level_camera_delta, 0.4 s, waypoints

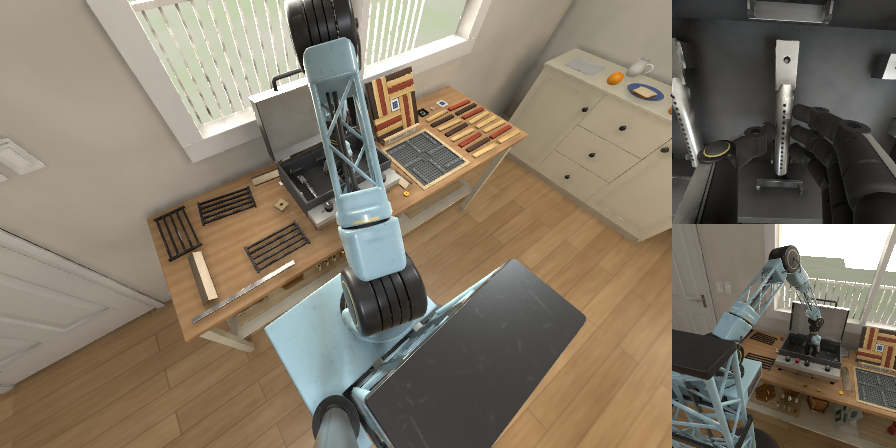R 5 849 807, 1 100 -1, 83 0 56, 17, tips 0 -22 176, 30 18 178, 0 18 178, -30 18 178. Base. Camera 954, 0 85 53, 100 0 0

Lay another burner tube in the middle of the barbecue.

R499504499500500500485t500512496i500493498m500494498r500493498 B500500500
